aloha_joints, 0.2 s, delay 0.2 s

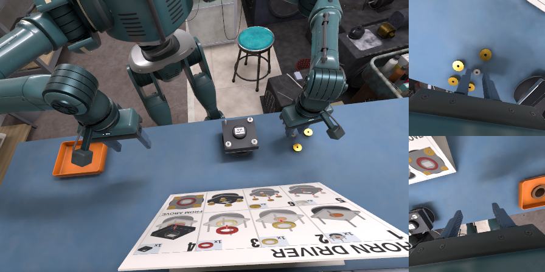R joints 103 47 -92 109 -79 94 -97, 426 -189 164, 0 -1 -100, -36 -93 1, 68. L joints 77 41 -80 82 81 -90 29, 533 242 30, -1 0 -100, -19 -98 0, 27. Torso joints 380. Base. Camera 705 -56 587, -45 8 -89, 41 90 -13
[1.348, 0.719, -1.403, 1.425, 1.406, -1.571, 0.506, 0.24, 1.804, 0.825, -1.609, 1.909, -1.385, 1.649, -1.689, 0.62, 0.380, 0.000, 0.000, 0.000]

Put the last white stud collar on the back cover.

[1.343, 0.719, -1.404, 1.424, 1.402, -1.565, 0.505, 0.24, 1.804, 0.824, -1.609, 1.909, -1.385, 1.649, -1.689, 0.62, 0.380, 0.000, 0.000, 0.000]
